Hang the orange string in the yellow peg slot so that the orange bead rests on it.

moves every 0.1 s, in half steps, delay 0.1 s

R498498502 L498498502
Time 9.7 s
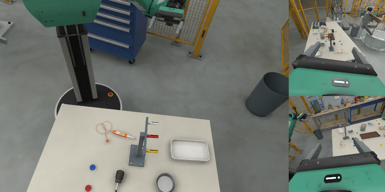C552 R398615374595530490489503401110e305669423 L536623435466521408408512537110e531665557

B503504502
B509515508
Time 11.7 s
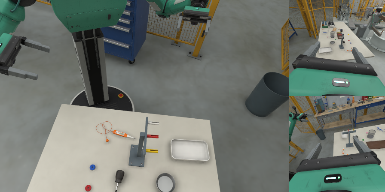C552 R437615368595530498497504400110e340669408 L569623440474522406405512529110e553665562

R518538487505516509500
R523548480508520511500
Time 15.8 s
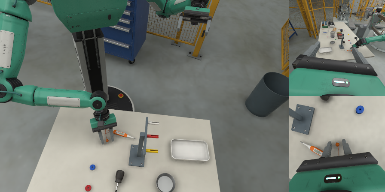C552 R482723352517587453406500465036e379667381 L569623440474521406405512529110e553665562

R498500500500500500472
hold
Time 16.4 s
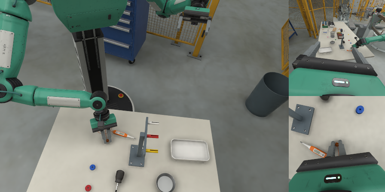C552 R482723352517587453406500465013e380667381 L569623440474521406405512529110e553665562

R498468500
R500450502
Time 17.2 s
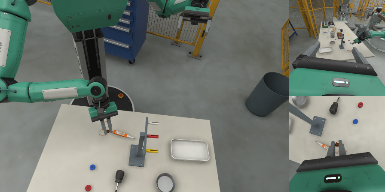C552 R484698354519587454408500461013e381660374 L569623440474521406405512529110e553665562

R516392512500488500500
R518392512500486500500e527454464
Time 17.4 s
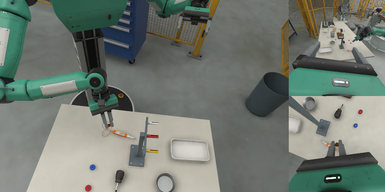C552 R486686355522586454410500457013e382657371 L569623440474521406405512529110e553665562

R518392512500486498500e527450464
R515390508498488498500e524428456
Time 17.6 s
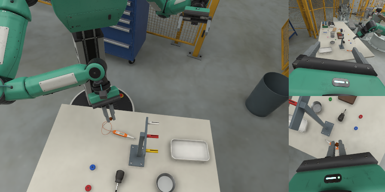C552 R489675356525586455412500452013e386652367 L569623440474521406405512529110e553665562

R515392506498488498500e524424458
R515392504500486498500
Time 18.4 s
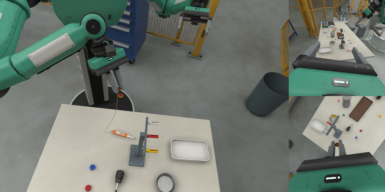C552 R497628358534585460423501436013e397619353 L569623440474521406405512529110e553665562

R538406525498486498500e535412491
R543420534500488498500e546422497
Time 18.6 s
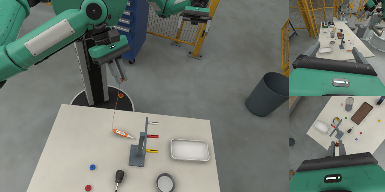C552 R500617359537585461426501432013e400610352 L569623440474521406405512529110e552665562

R548426539500490498500e555440502
R552432539500490498500e564452509
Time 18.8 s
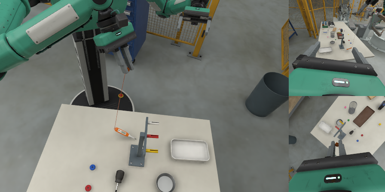C552 R505608362539584463429501429013e405601351 L569623440474521406405512529110e553666562

R552434537498488498500e554442510
R555442530500488498500e546434513
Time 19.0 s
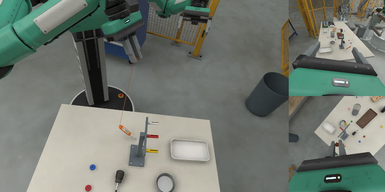C552 R511601366540584464432501427013e412595352 L569623440474521406405512529110e553665562

R561444519500490498500e549438517
R569450504500490498500
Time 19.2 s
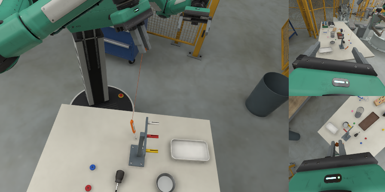C552 R517595370542584465435501424013e417588354 L569623440474521406405512529110e553665562

R573460489497488496500
R575474475497488496500
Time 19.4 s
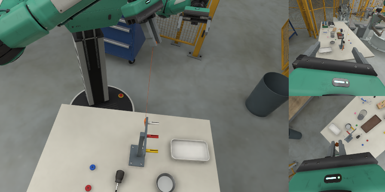C552 R525590371543584467438501421013e423583356 L569623440474521406405512529110e553665562

R570488468498490498500
R560502457500492498500
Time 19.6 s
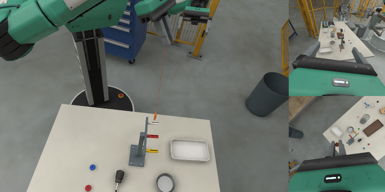C552 R534587368545584469442501419013e428581358 L569623440474521406405512529110e553665562

R551516448499490496500
R537530438497490496500
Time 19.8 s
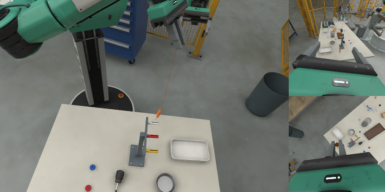C552 R541587364546584470445501417013e433580360 L569623440474521406405512529110e553665562

R524540430497490496500
R511546426498490498500
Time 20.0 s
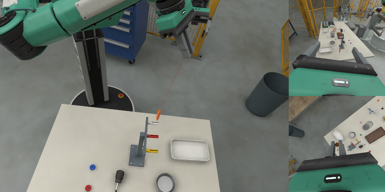C552 R546590357548583472448501415013e435583360 L569623440474521406405512529110e553665562

R501548425498490498500
R494552434498490498500
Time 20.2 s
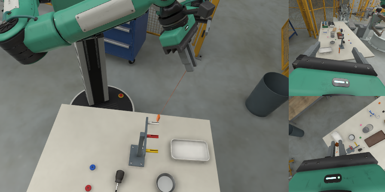C552 R548595349549583473451501413013e434586359 L569623440474522406405512529110e553665562

R491560439500490498500
R489570441500490498500
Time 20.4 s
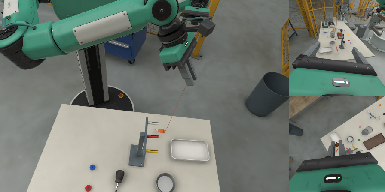C552 R548601342551582475455501411013e433590358 L569623440474522406405512529110e553665562

R488576443498488498500
R488584445498488498500
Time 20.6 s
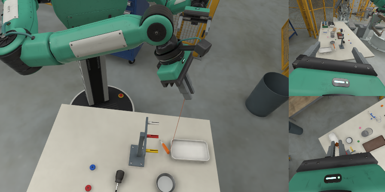C552 R547608335552582477459501409013e431595357 L569623440474521406405512529110e553665562

R489590449498488498500
R492598461498488498500
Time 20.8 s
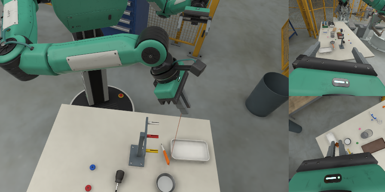C552 R546617329553582479463500407013e429600357 L569623440474521406405512529110e553665562

R494600473500488498500
R495600480500488498500
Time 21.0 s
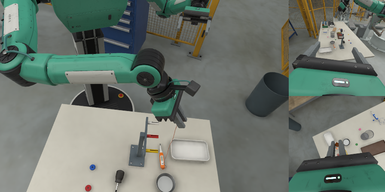C552 R546628324554582481467500405013e427606356 L569623440474522406405512529110e553665562

R496596484498490498500
R495588491
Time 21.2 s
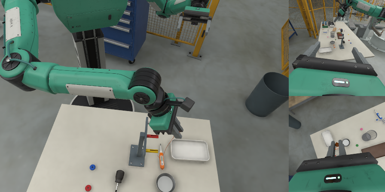C552 R546639322556581484472500404013e426612357 L569623440474521406405512529110e553665562

R491578495
R490562497
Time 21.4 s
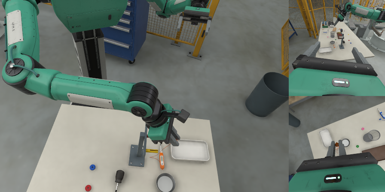C552 R545649321556581485474500403013e426617358 L569623440474522406405512529110e552665562

R490548499
R492536501
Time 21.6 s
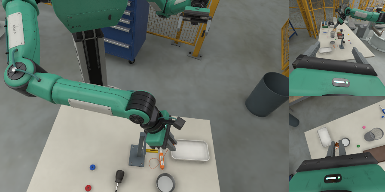C552 R545657320556581485474500403013e425621358 L569623440474521406405512529110e552665562

R494522503
R494510503
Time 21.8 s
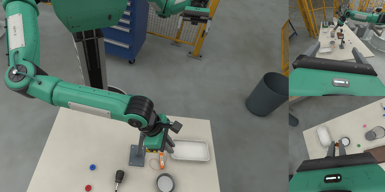C552 R544661320556581485474500403013e424623359 L569623440474521406405512529110e552665562

hold
R496498501
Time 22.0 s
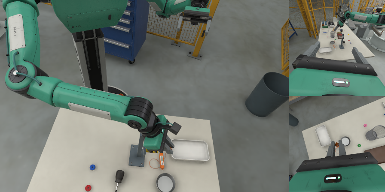C552 R544663320556581485474500403013e424624359 L569623440474521406405512529110e552665562

hold
hold
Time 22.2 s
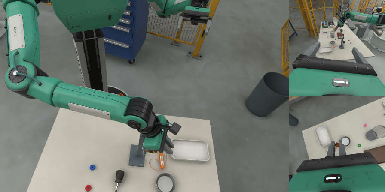C552 R544663320556581485474500403013e424624359 L569623440474521406405512529110e552665562

hold
R496496503
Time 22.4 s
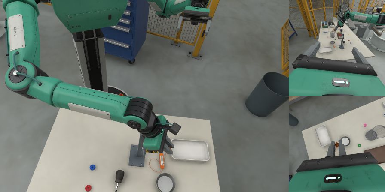C552 R544663320556581485474500403013e424624359 L569623440474521406405512529110e553665562

hold
R494496503
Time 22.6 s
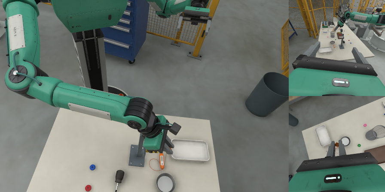C552 R544663320556581485474500403013e424624359 L569623440474521406405512529110e553665562

hold
hold
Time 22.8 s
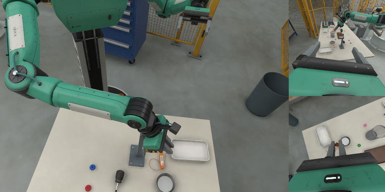C552 R544663320556581485474500403013e424624359 L569623440474521406405512529110e553665562

hold
R498498500
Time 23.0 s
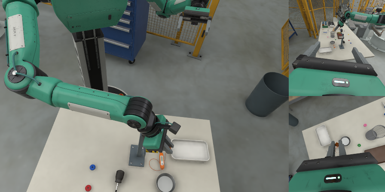C552 R543663320556581485474500403013e423624359 L569623440474521406405512529110e553665562

hold
hold
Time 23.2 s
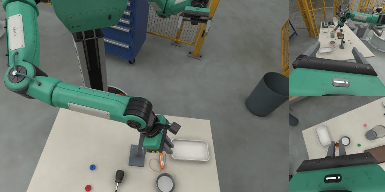C552 R544663320556581485474500403013e423624359 L569623440474521406405512529110e553665562

hold
hold
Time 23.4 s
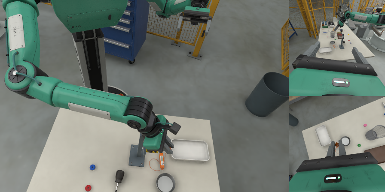C552 R544663320556581485474500403013e424624359 L569623440474521406405512529110e553665562

hold
hold
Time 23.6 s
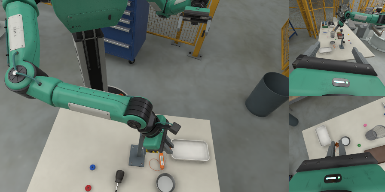C552 R544663320556581485474500403013e424624359 L569623440474521406405512529110e553665562

hold
hold
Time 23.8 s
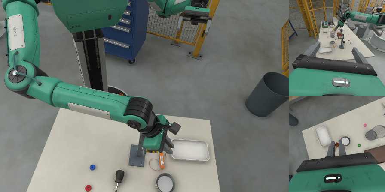C552 R544663320556581485474500403013e424624359 L569623440474521406405512529110e553665562

hold
hold
R490500503499500496500
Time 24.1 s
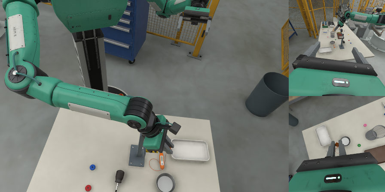C552 R544663320556581485474500403013e424624359 L569623440474521406405512529110e553665562

R484504504499502492500
R478510503497502490500
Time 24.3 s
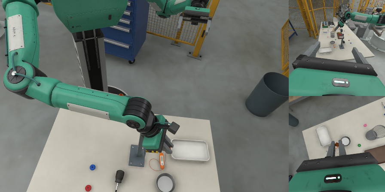C552 R543663321558580484474500403013e423625359 L569623440474521406405512529110e553665562

R478512503497500490500
R478510503499500490500
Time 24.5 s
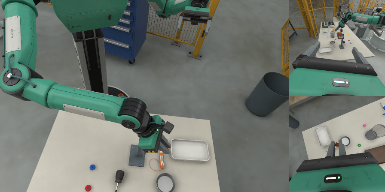C552 R541664321560578483473499404013e419627358 L569623440474521406405512529110e553665562

R480504505
R482502505
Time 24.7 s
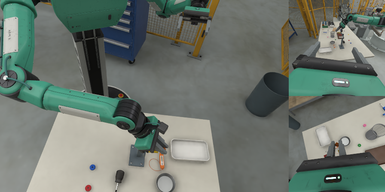C552 R539666321563576482473500404013e415629358 L569623440474521406405512529110e553665562

R486500502
R486500500
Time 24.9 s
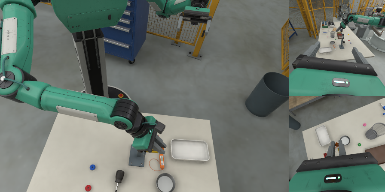C552 R537666321563576483473500404013e413630358 L569623440474521406405512529110e553665562

R486498502
R484498504
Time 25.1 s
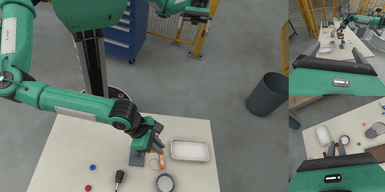C552 R536666321563576483473500404013e412630358 L569623440474521406405512529110e553665562

R480498503
R476502501
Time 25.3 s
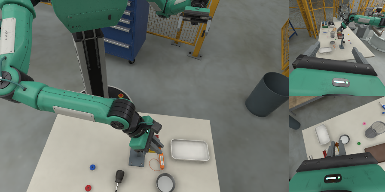C552 R535666322563576483473500404013e411630358 L569623440474521406405512529110e553665562

R476502503
R479502505
